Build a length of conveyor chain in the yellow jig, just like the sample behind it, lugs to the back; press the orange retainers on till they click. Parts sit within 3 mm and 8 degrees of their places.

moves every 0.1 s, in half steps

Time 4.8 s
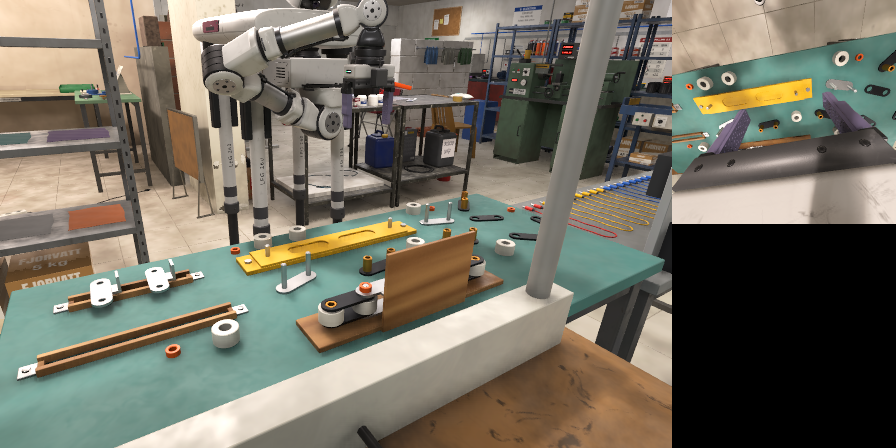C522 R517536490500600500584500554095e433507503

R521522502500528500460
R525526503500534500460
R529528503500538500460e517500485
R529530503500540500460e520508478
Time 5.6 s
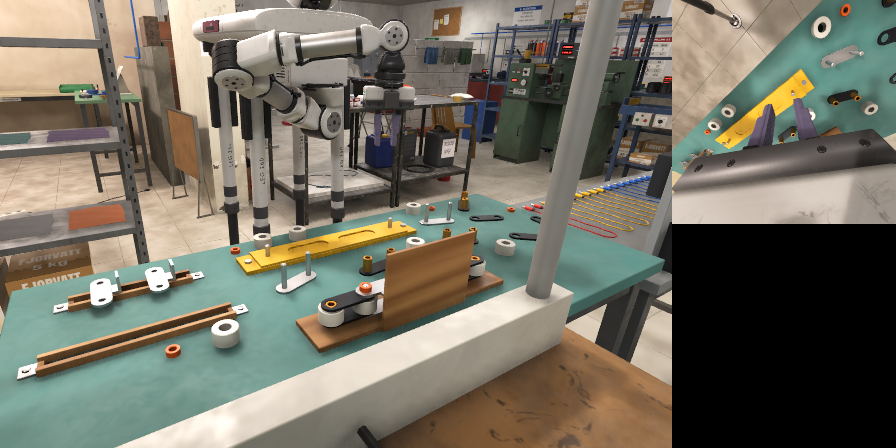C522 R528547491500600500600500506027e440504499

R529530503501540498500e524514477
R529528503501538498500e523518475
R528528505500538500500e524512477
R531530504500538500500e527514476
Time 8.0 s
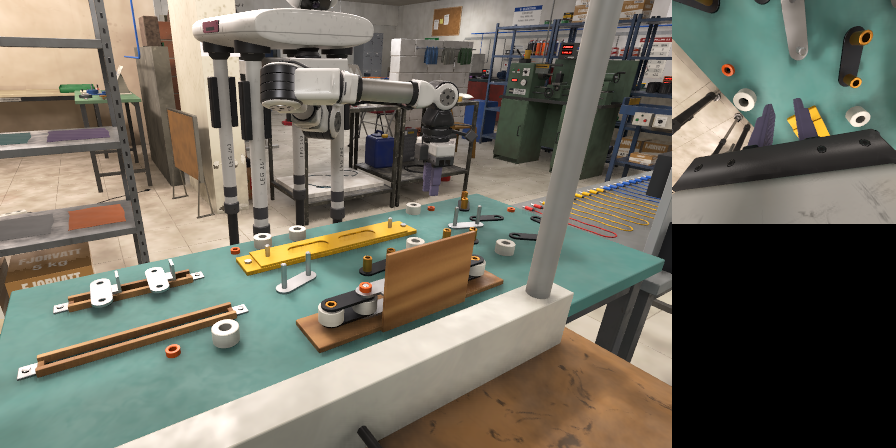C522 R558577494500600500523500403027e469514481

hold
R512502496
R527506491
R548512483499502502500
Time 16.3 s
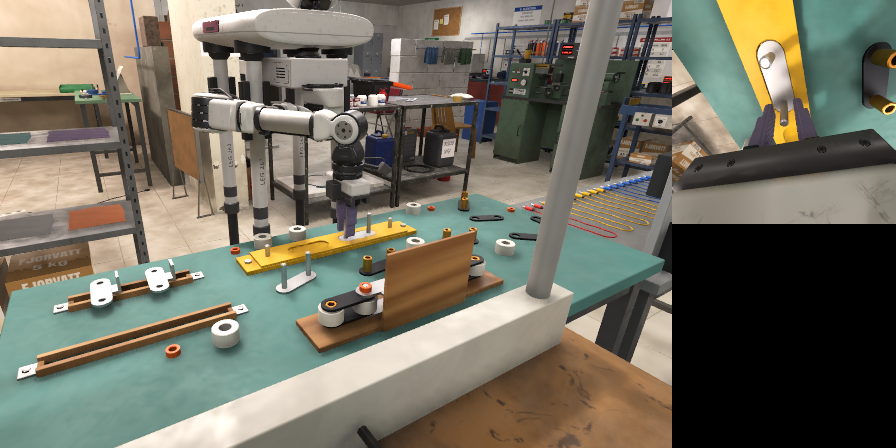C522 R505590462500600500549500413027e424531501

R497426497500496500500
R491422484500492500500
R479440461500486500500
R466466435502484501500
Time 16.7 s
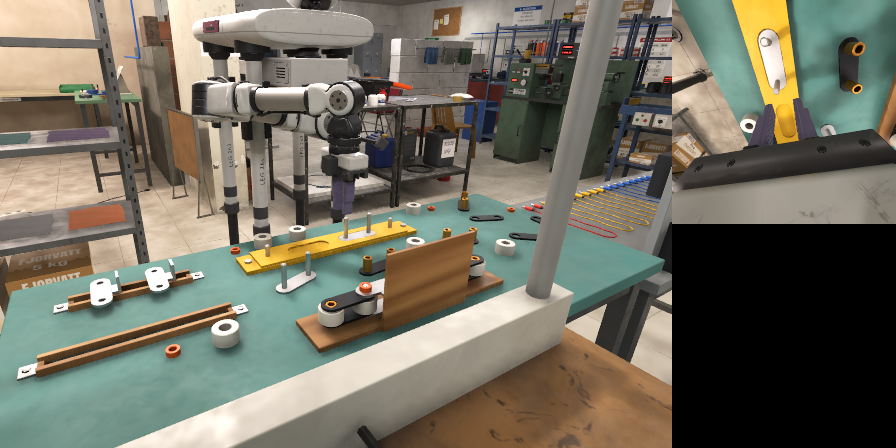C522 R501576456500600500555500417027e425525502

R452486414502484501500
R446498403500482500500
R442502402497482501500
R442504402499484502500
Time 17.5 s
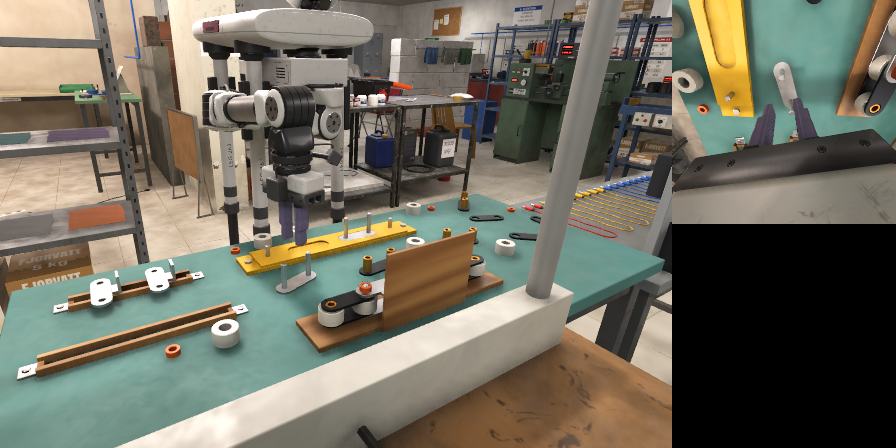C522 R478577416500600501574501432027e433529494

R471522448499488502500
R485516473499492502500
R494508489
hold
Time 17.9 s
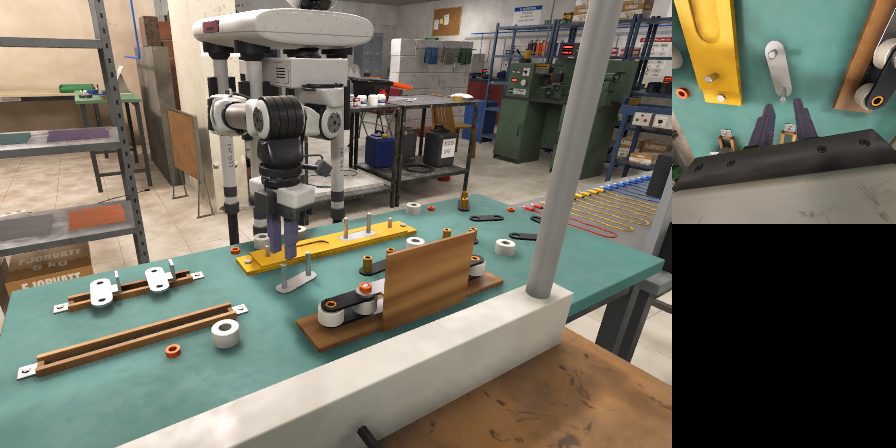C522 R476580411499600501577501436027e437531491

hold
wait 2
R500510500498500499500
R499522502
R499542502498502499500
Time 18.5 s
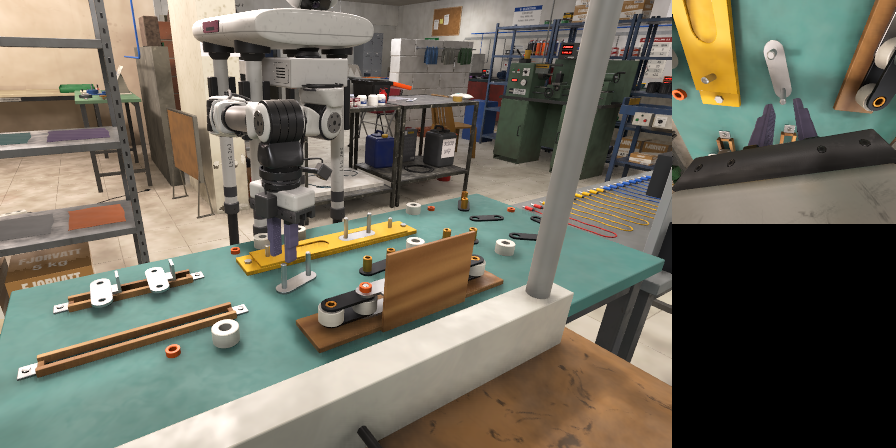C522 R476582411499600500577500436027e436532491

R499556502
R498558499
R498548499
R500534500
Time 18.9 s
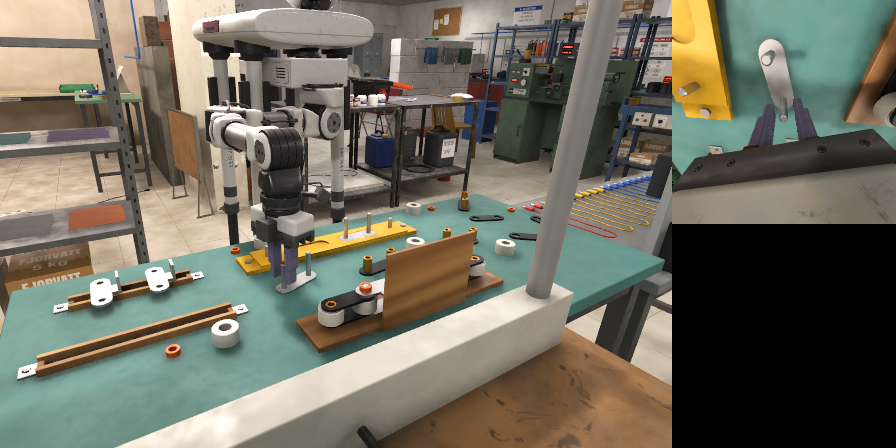C522 R475593411499600499576500435027e435537492

R500520500
R500510500
hold
hold
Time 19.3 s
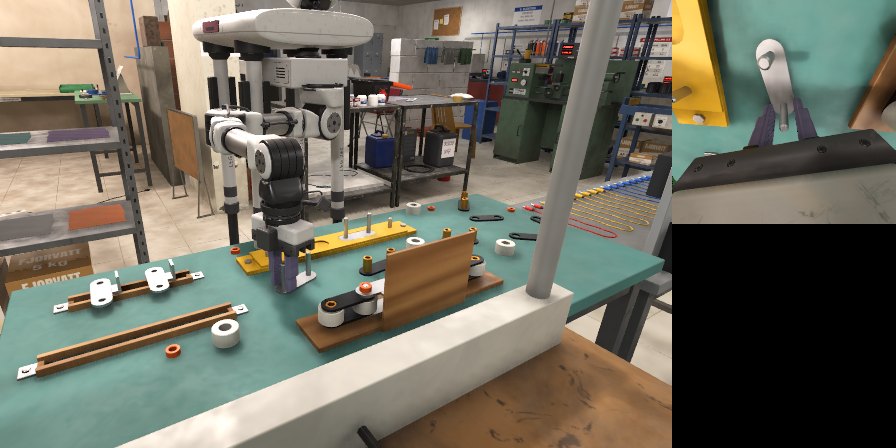C522 R475596411499600499576500435027e434539492

R500500500500500500473
hold
hold
hold
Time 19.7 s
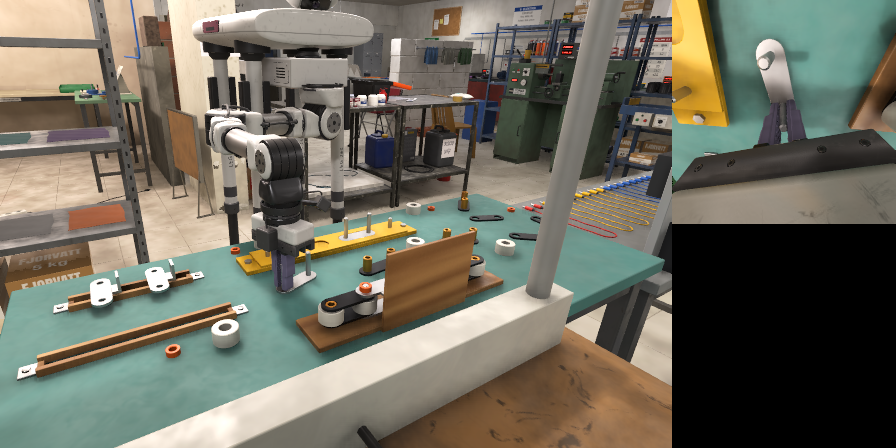C522 R475596411499600499576500435010e434539492

hold
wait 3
R500486500
R500466500
R501436503501504498500
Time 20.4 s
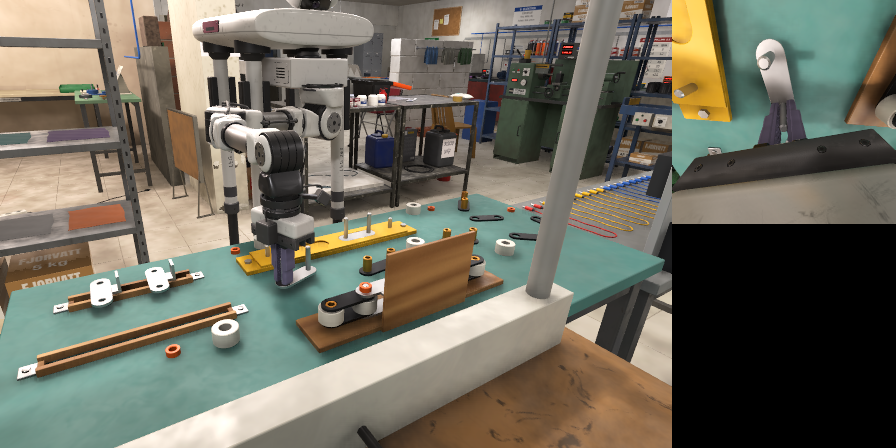C522 R475593411499600499576500435010e434537492

R502414512501510498500
R502414533500518500500
R502430559502522501500
R503458585503522499500
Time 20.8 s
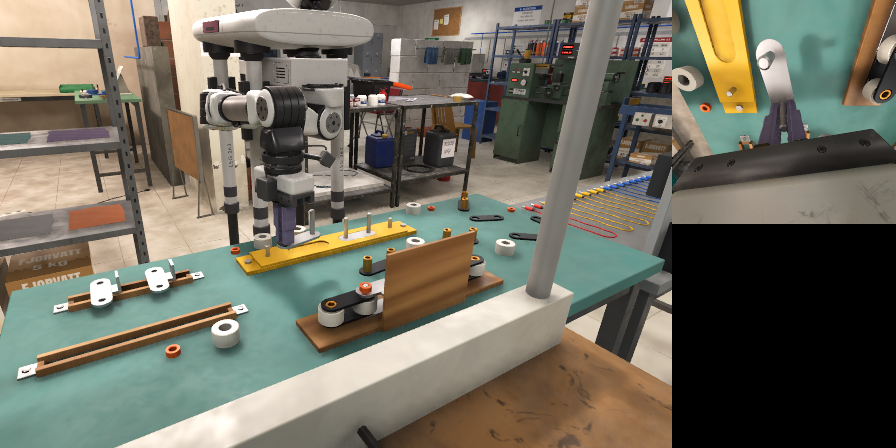C522 R476577417499600499568500427010e431528495

R507482602503522499500
R506502608503520499500e439504560
R507514602503520499500
R504528575501518498500
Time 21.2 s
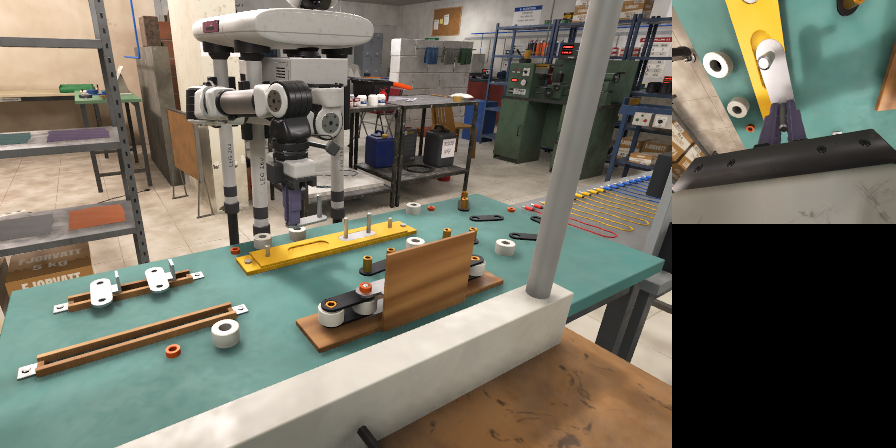C522 R477576441500600499555500416010e419528507

R503534546501514498500
R501528524503508499500
R501516509
hold
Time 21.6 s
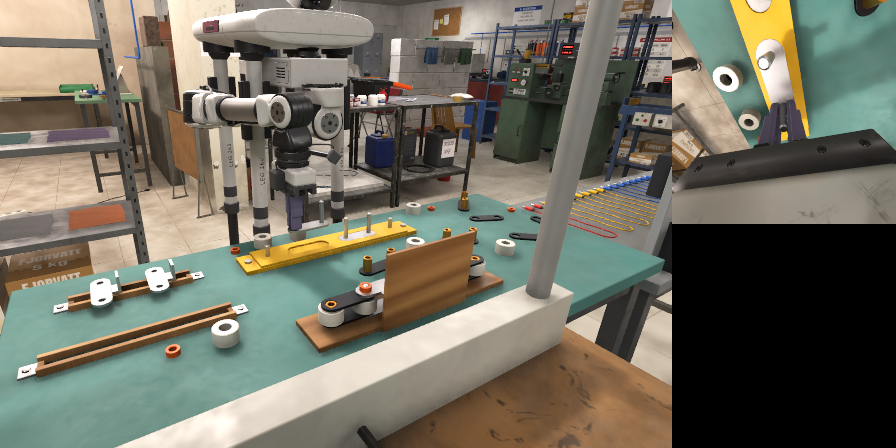C522 R477581445500600500551500414010e416530511

hold
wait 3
R500510500
R499520502
R499536502499500502500
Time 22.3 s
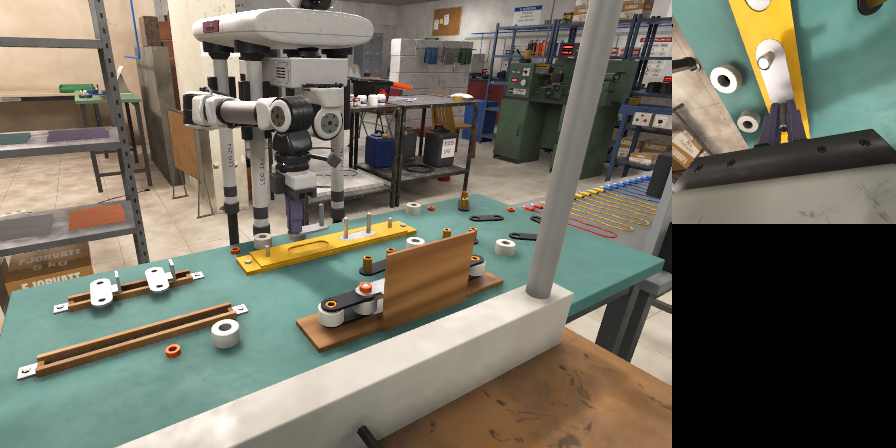C522 R477584445500600500551500414010e416531511

R499544502499502502500
R500540500
R500526500500500500500
R499518502
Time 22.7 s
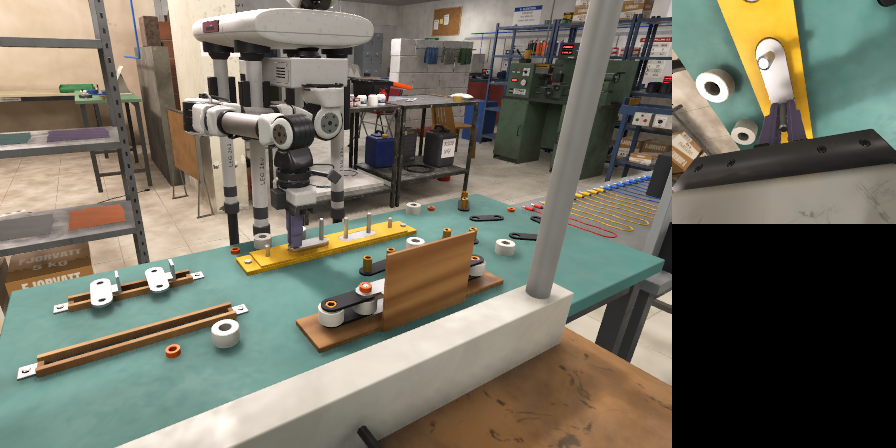C522 R477591445499600500550500413010e415535511

R499514502
hold
hold
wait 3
R500500500500500500517
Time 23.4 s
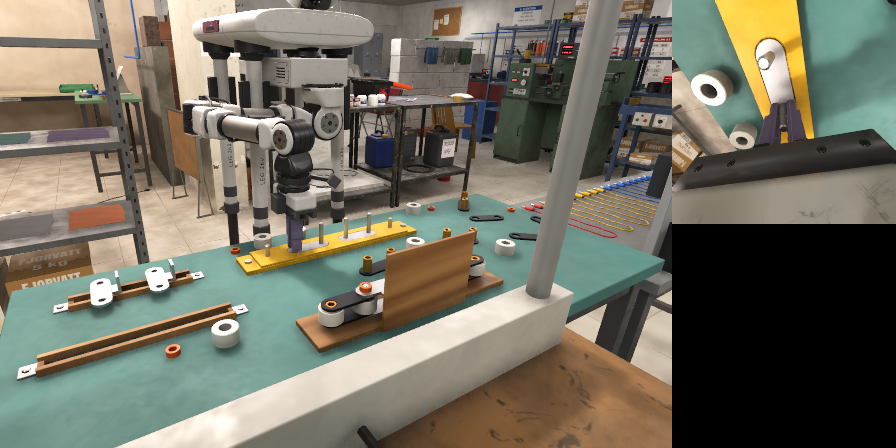C522 R477593446499600500550500414010e415536511

hold
hold
hold
hold
hold
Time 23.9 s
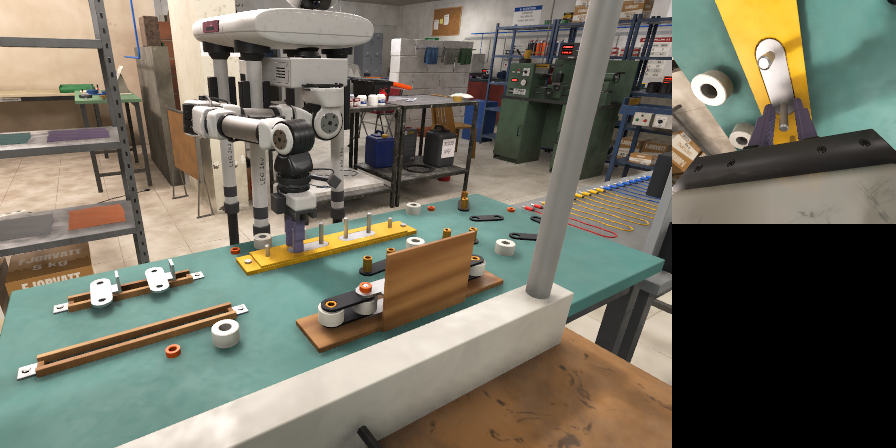C522 R477593446499600500550500414027e415536511

R500492500
R500478500
R503452499
R504426500
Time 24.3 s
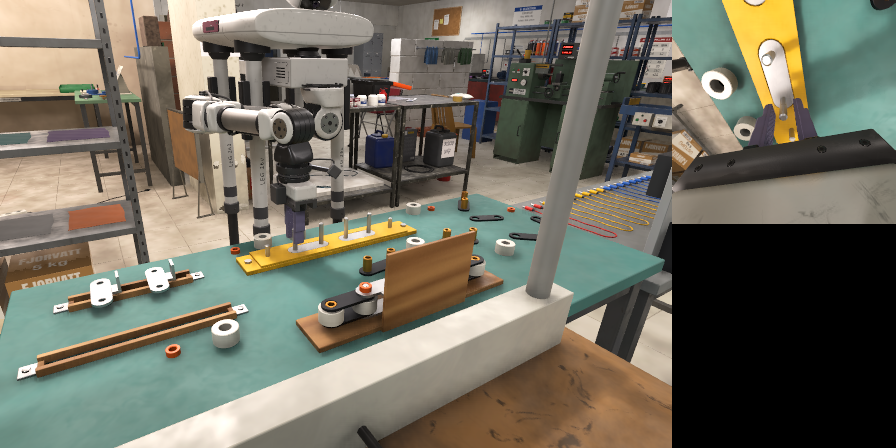C522 R478586445499600500550500414027e416533511

R519422495500496500520
R541438488502494501500
R568464480502494501500
R591486472500494500500
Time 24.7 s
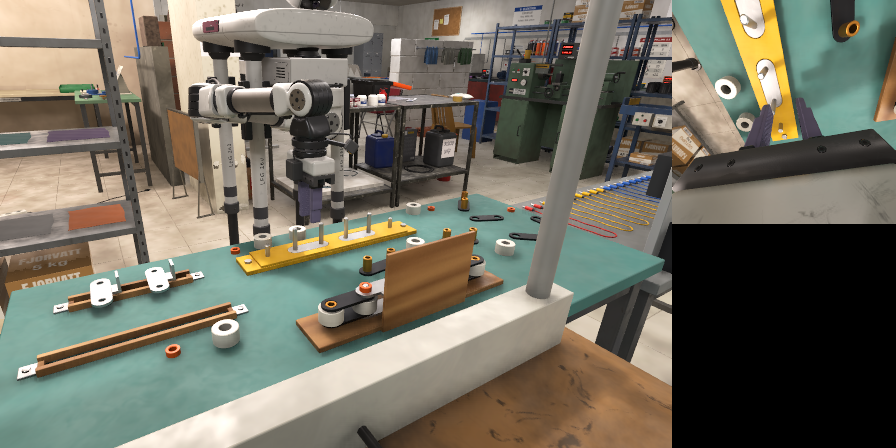C522 R488575442499600500554501416040e422526505

R605500469500494500500
R610506468500494500500
R607510470500494500500
R602518472498494499500
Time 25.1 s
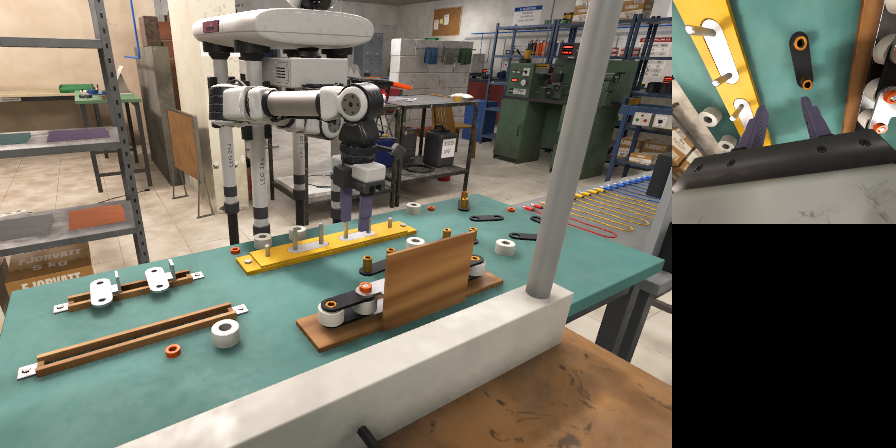C522 R511577436499600501557501418047e438525491

R582522477499494497500
R556522484
R530514490498498499500
R510506496498498499500
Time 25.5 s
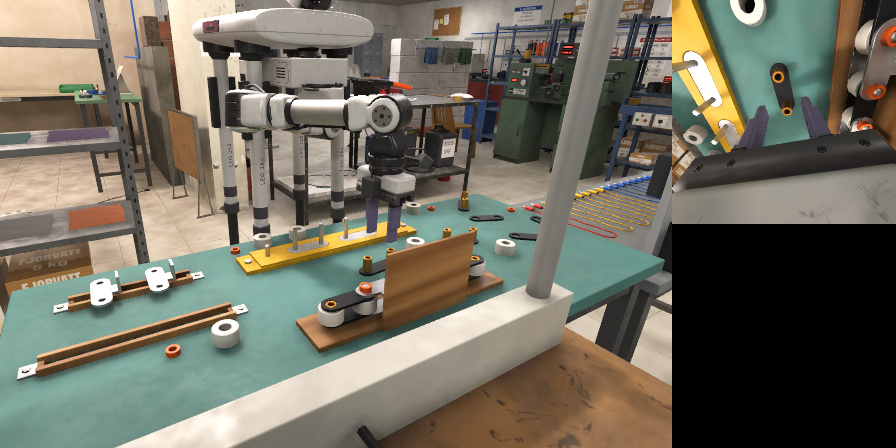C522 R521580433499600500559501420047e448527485

R500502500
hold
hold
hold
R500510500
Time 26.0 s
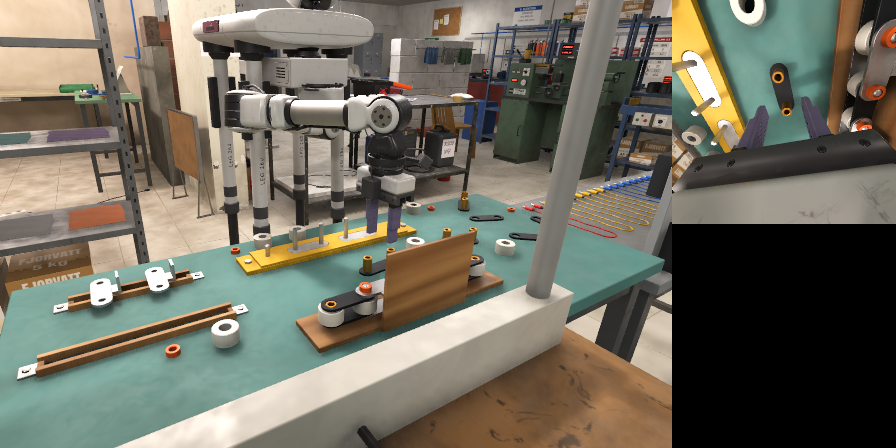C522 R521581433500600500560500420047e448528485

R499524502
R497546501
R497562501
R497562501
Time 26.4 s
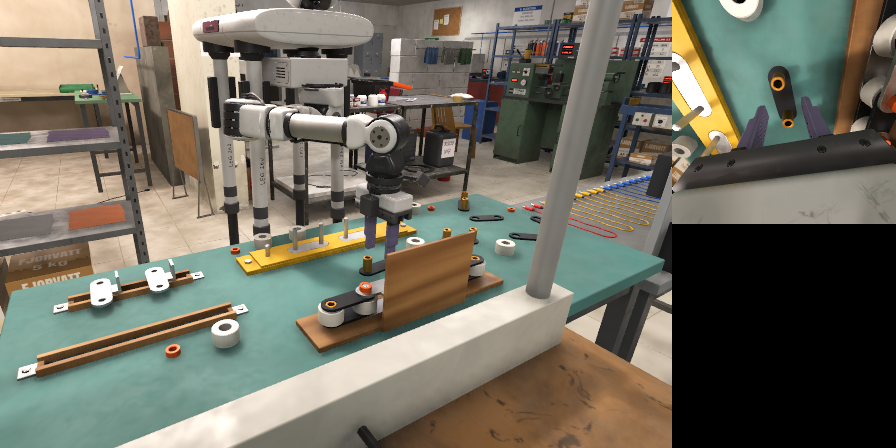C522 R521589433500600500560500420047e447532484

R499552502
R500536500
R500524500
R500512500
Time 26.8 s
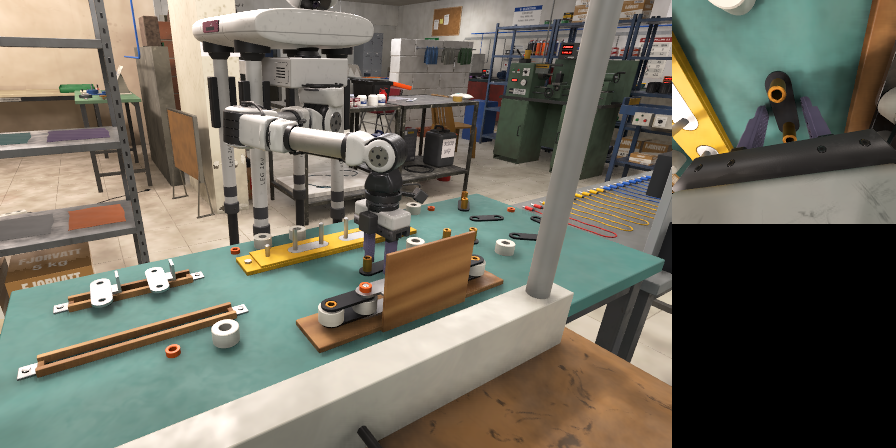C522 R521598433500600500560500420047e447536484

hold
R500500500500500500460
R500500500500500500460
R500500500500500500460
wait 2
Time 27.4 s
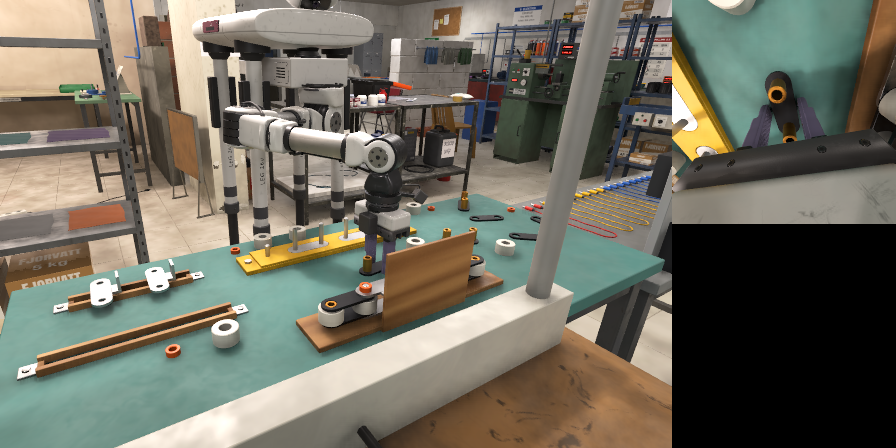C522 R521598433500600500560500420032e447536484

R500500500500500500463
hold
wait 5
R500488500
R500474500
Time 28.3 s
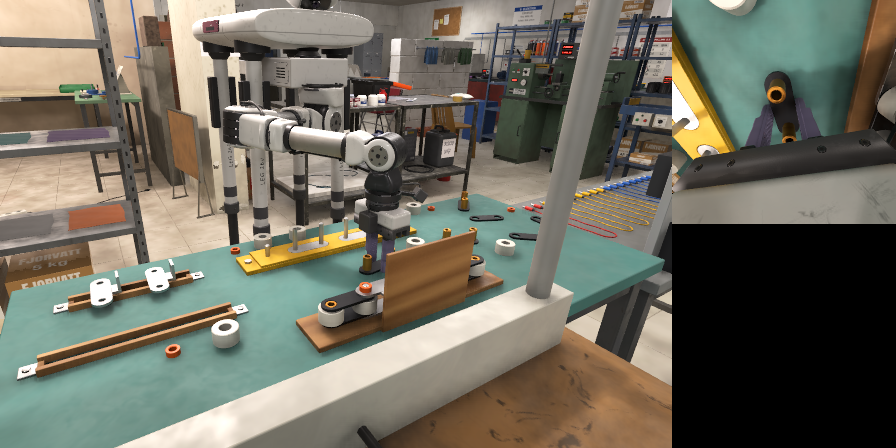C522 R521597433500600500560500420032e447536484

R502446501
R501424507500502500500
R502420522500504500500
R504430543500506500500
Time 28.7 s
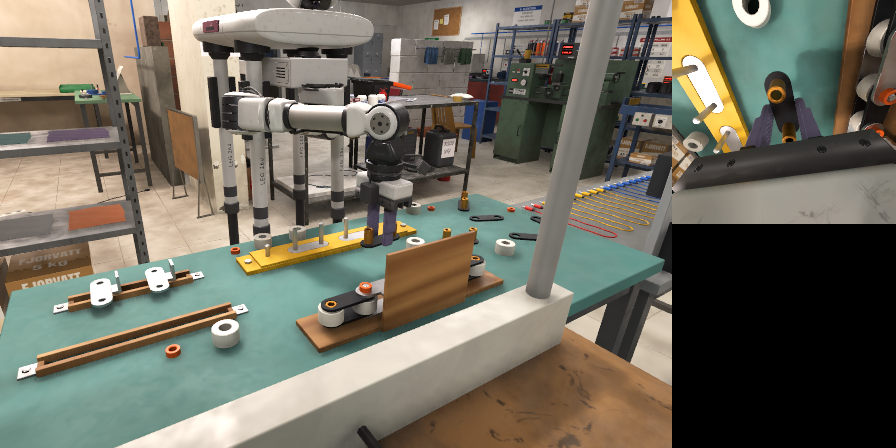C522 R521582436500600500558500419032e446529485

R507450568502506501500
R509472585502508501500e474486517
R509490596
R510498599500506500500
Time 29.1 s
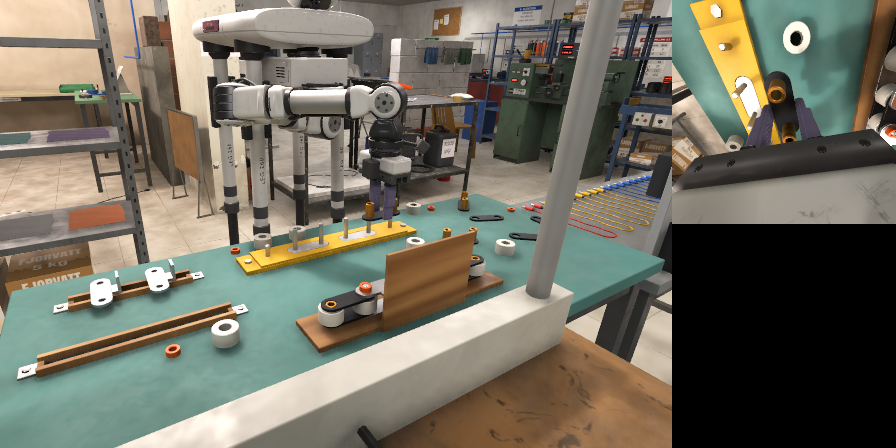C522 R523577454500600500554500416032e441525489

R511502597500506500500
R509502590
R507504569502504501500
R505508547
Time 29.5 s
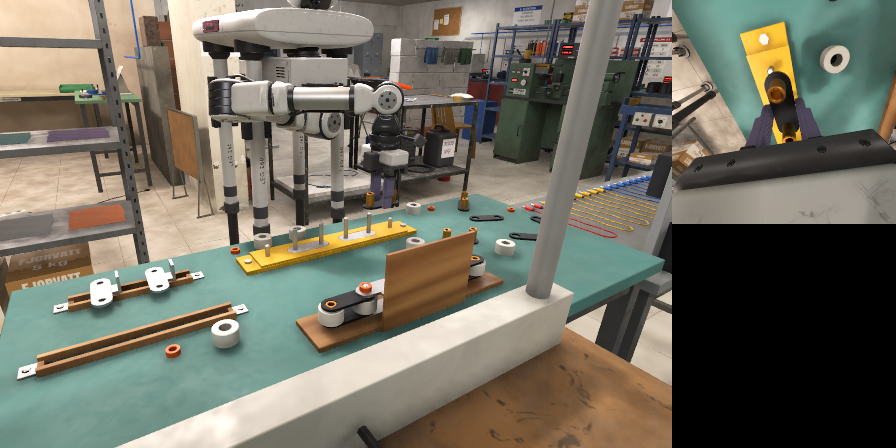C522 R525577471499600500551500414032e438523492

R503508525503502499500
R500508511
hold
hold
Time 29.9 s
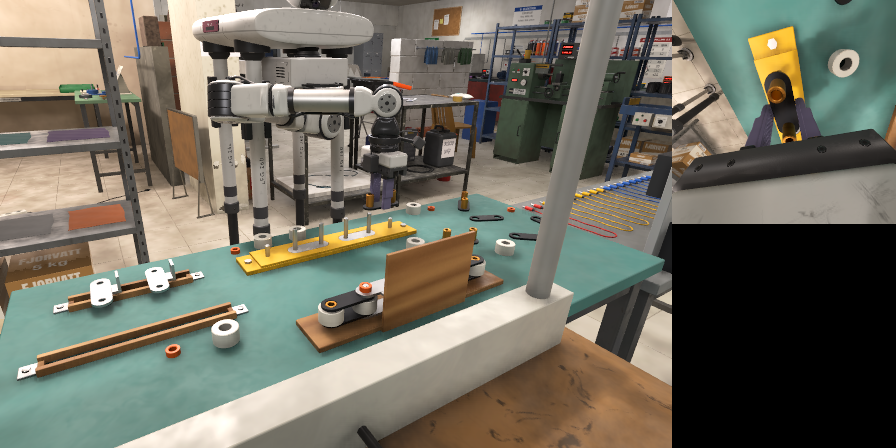C522 R525579473500600501551501414032e437523492

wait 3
R502506501498500499500
R501514503
R501518503
R500520500
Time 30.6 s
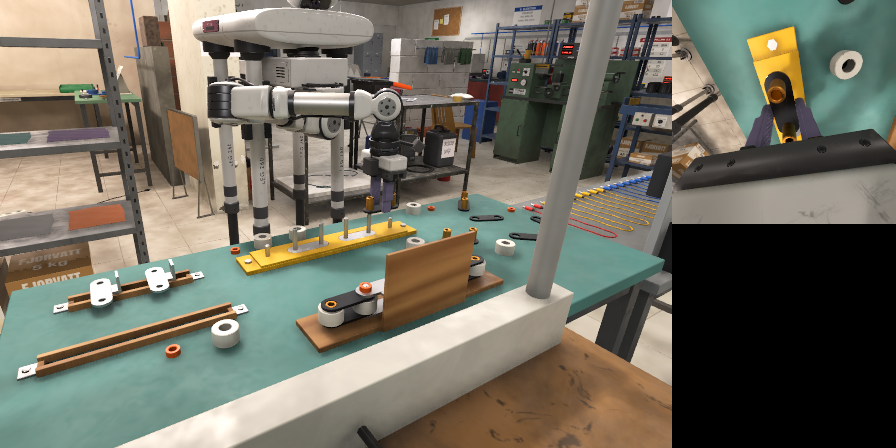C522 R525581474500600500551500414032e437525492

R501528498
R500538500500502500500
R500544500
R500542500
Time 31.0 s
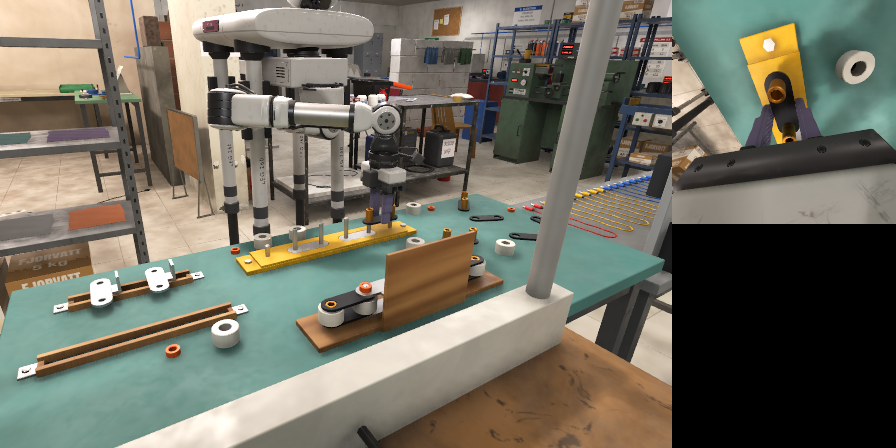C522 R525588473500600500550500413032e437528491

R501532498
R500522500
R500510500
hold
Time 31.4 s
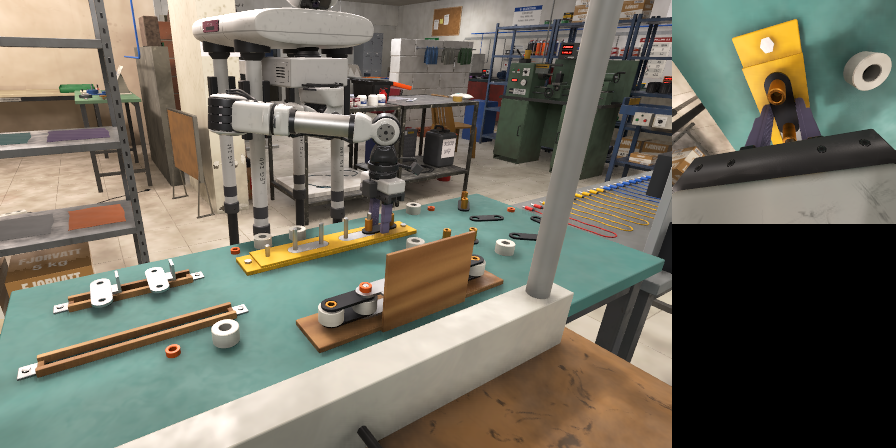C522 R525594474500600499550500414032e437530491

hold
hold
hold
R501500498500500500515
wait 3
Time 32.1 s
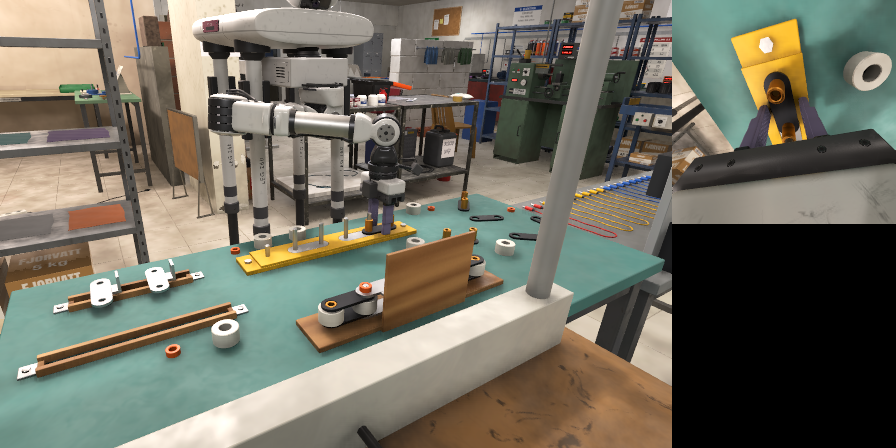C522 R525594473500600500550500414047e437530491

hold
hold
R499492502
R499480502
R500456500500498500500
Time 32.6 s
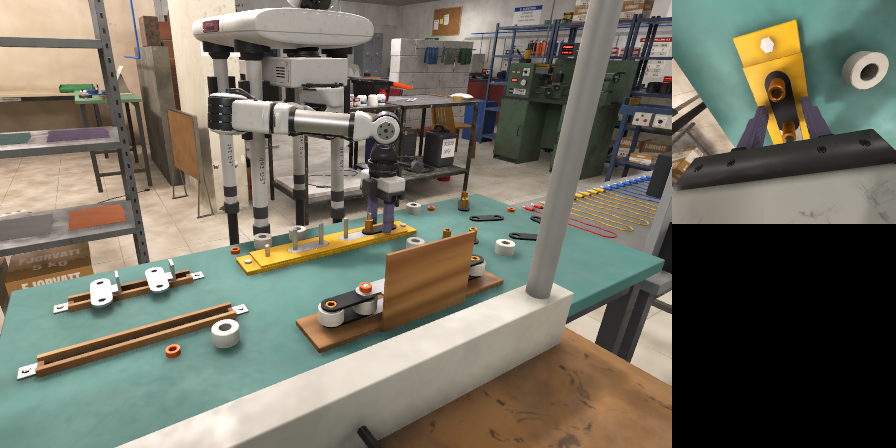C522 R525592474500600500550500414047e437529491

R502430501500496500500
R510422508500490500500
R524432520500484500500
R545456537500478500500
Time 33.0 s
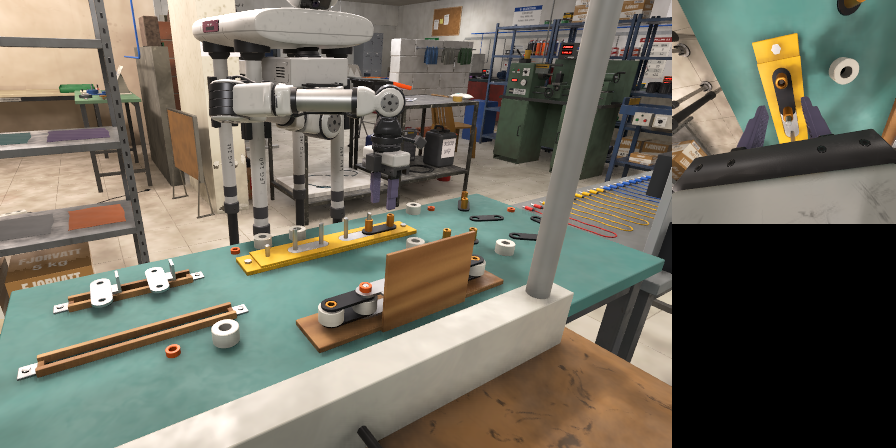C522 R527577475500600499556499417047e439522491

R565480554500476500500
R577496565502476501500
R583502568502476501500
R583502568500476500500
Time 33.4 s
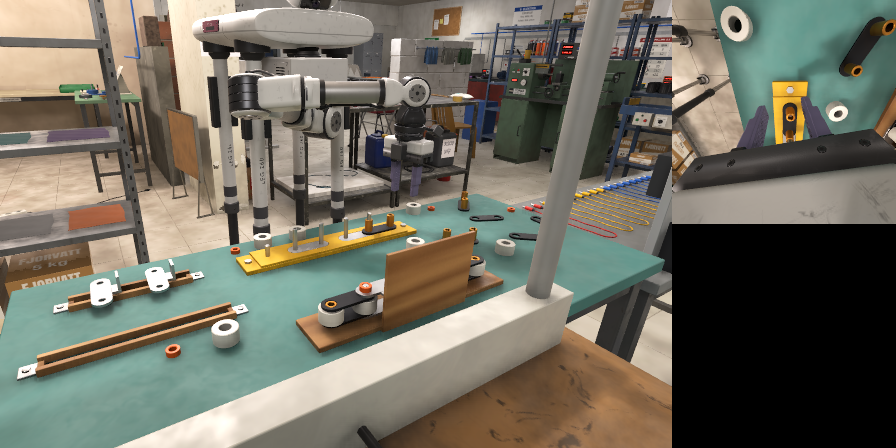C522 R543575488500600500570500429047e453519484

R582502569500476500500
R582502569500476500500
R582502569500476500500
R583502568501476498500
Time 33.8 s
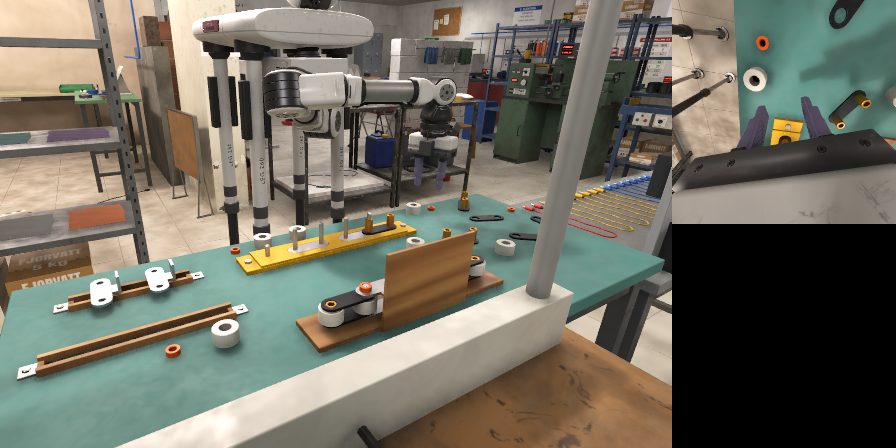C522 R560575503499600499581500442047e474517479

R584502570501474498500
R584502570503476499500
R582502569502478501500
R579508566500478500500
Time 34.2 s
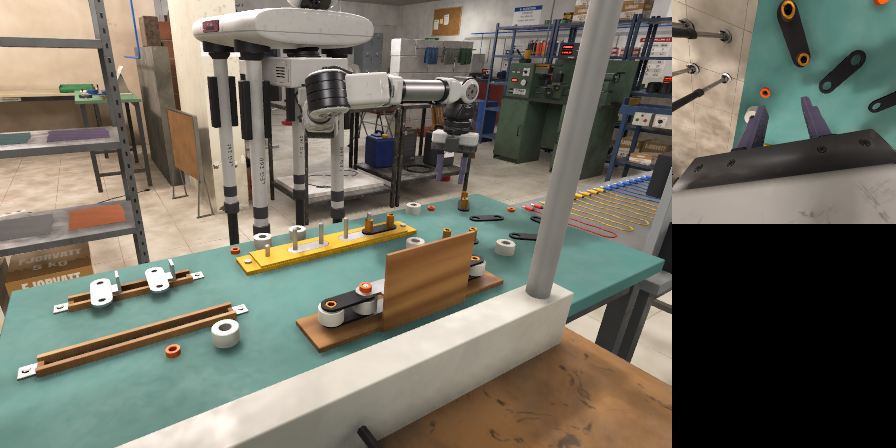C522 R578576517499600500590501457047e497517479

R576516563501478498500
R562520550501480498500
R540520533501484498500
R519514516500490500500
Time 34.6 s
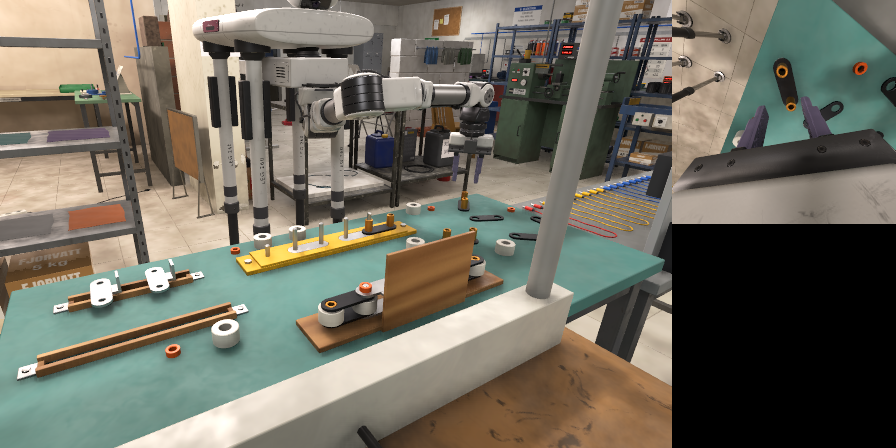C522 R591580528499600500596501471047e514519482

R507506505
hold
hold
hold
hold
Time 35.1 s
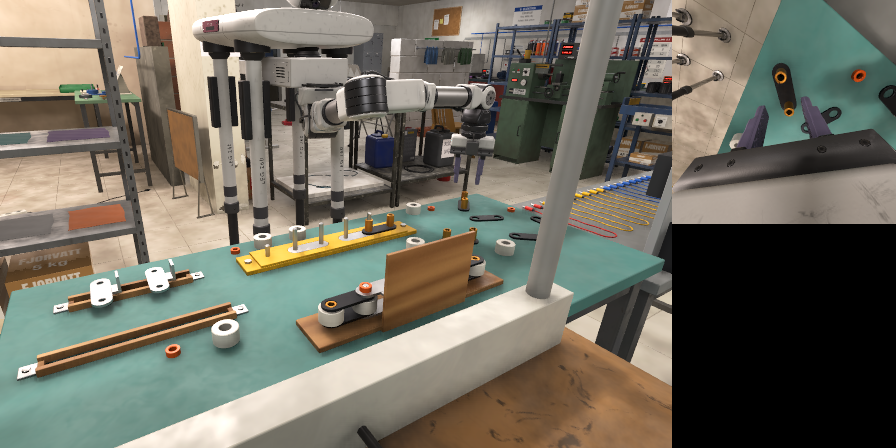C522 R592581529499600500596501472047e515519482

R500510500
R501524498499500497500
R503544497
R503560497
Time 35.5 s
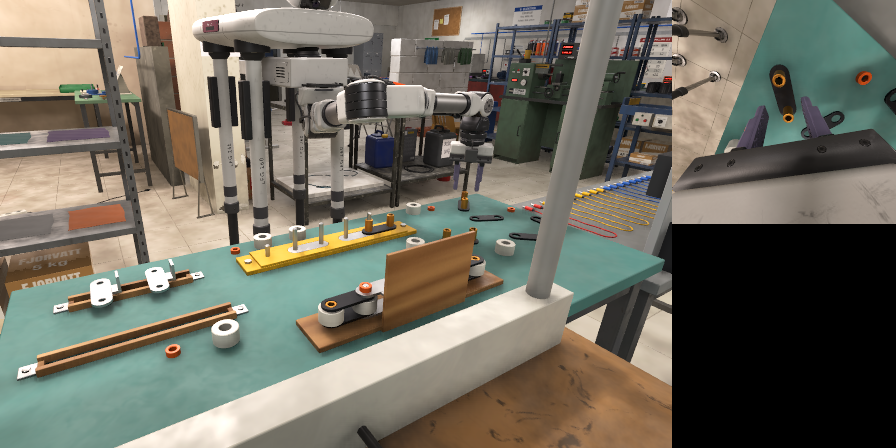C522 R592587528500600499596500472047e515521481

R503562499
R500552500
R500536500
R500522500
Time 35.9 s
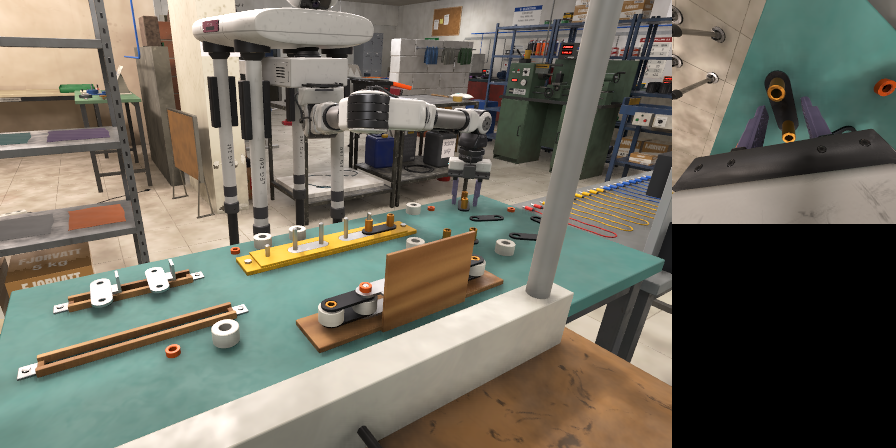C522 R592597528500600500596500472047e517527481

R500510500
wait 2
R500500500500500500460
R500500500500500500460
R500500500500500500460
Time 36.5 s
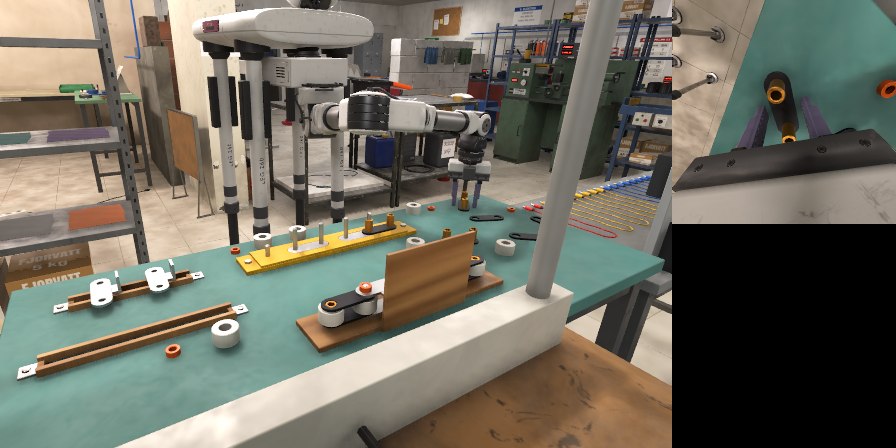C522 R592598528500600500596500472043e517527481

R500500500500500500460
R500500500500500500468
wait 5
R500486500
R500468500
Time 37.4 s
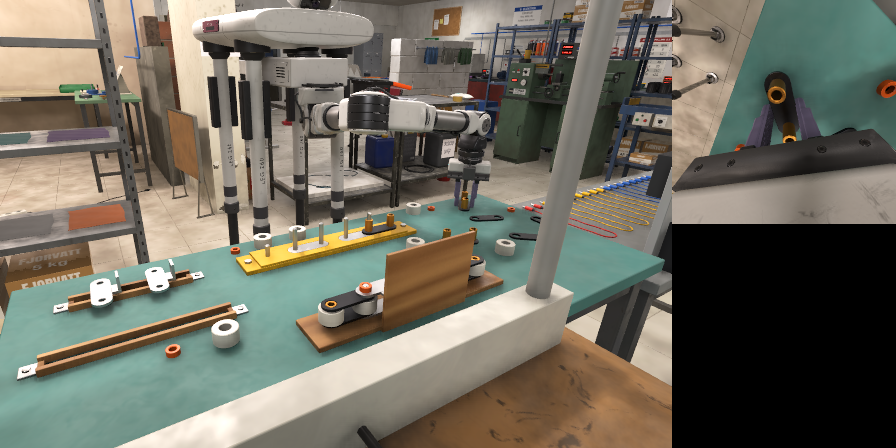C522 R592597528500600500596500472032e517527481

R497438497500504500500
R491416494500510500500
R473416481500516500500
R453434466500518500500
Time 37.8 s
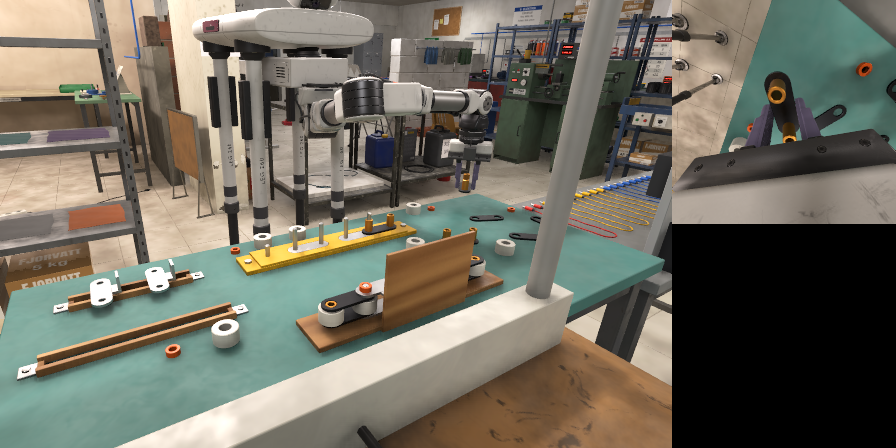C522 R590582526500600499594499466032e512519481

R432460449500520500500
R421482438502520501500e397500483
R415496434502520501500e389510486
R413500433500518500500
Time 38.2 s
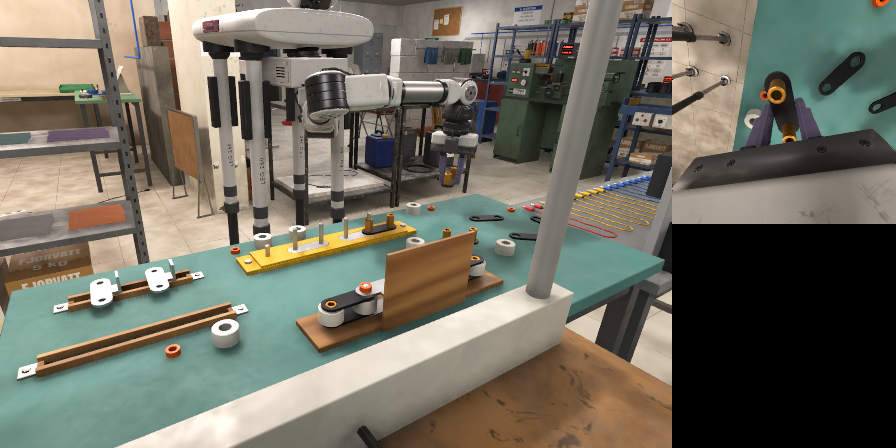C522 R574577514501600500588500453032e491518478

R412500435499518502500
R412500435499518502500
R413500433499518502500
R413500433500518500500
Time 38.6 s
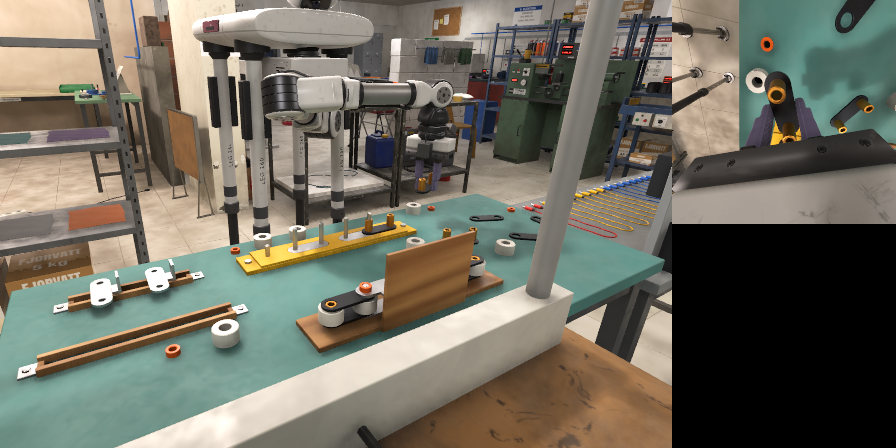C522 R555577500500600500581500441032e467519480

R412500435500518500500
R412500435500518500500
R415500434499518502500
R415500434499518502500
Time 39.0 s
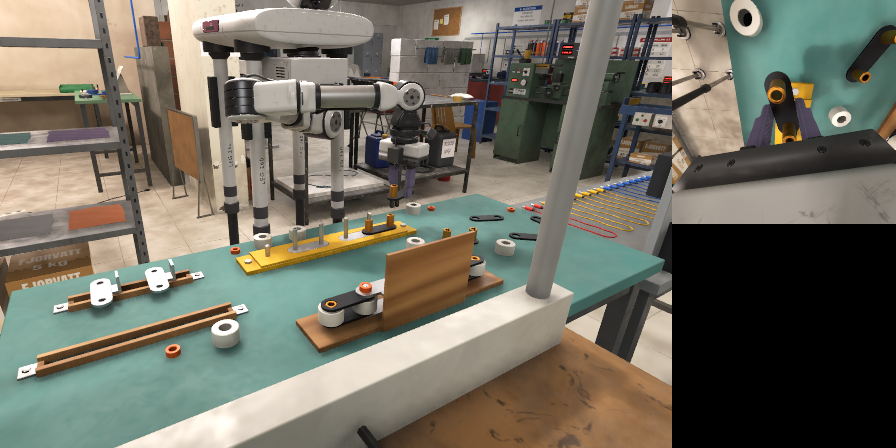C522 R537577486501600500573499431032e446522487

R412498435502518501500
R412498435502518501500
R412498435500518500500
R415500434499518502500
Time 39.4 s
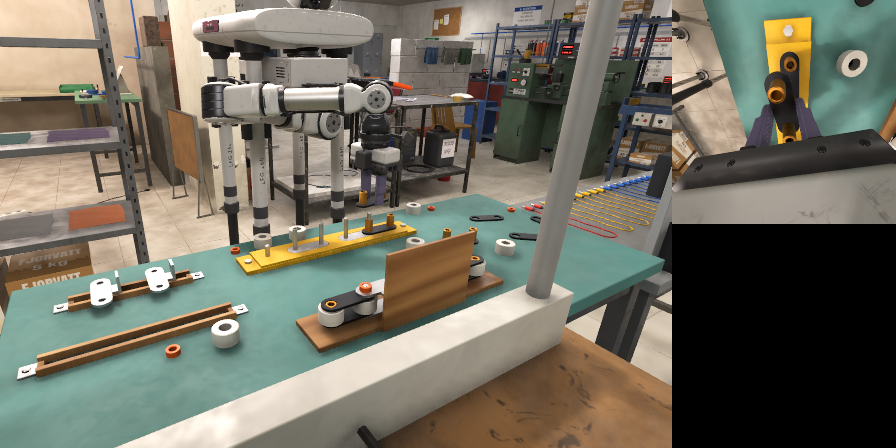C522 R518577472501600501563500422032e431525496

R415500434499518502500
R419502439499516502500
R435504452500514500500
R455506467500510500500
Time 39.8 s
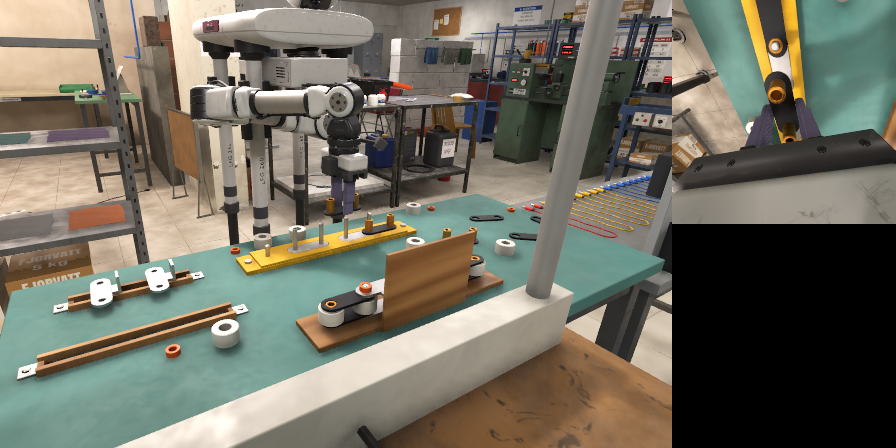C522 R501578460500600501553501415032e423527503

R478506480498506499500
R490506492
R498504499
R500502500
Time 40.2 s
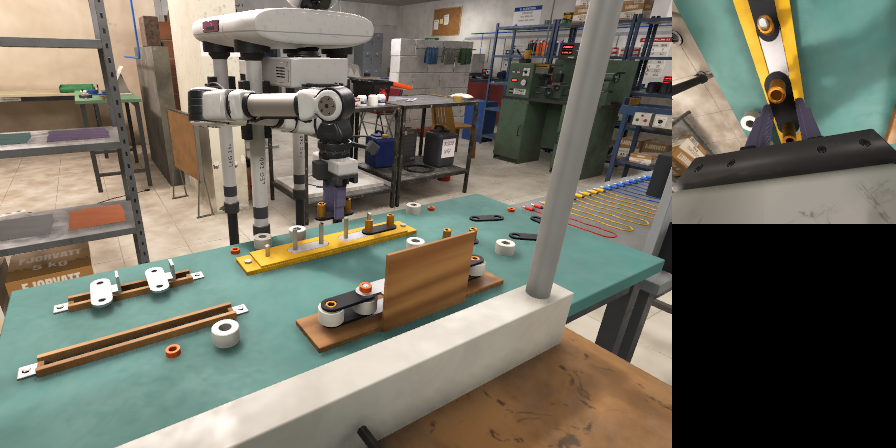C522 R498579457501600500551500414032e421528505

hold
hold
hold
R500506500499502502500
R499514502
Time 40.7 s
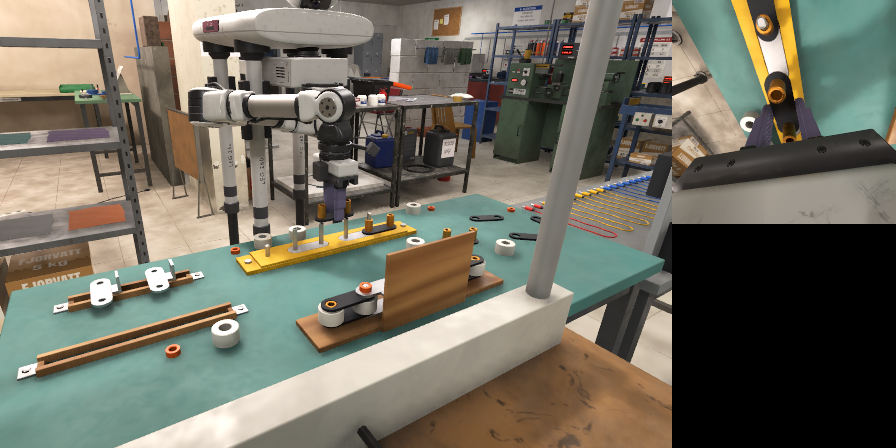C522 R498580457500600500551500414032e421528505

R499518502
R500518500
R500526500
R500538500
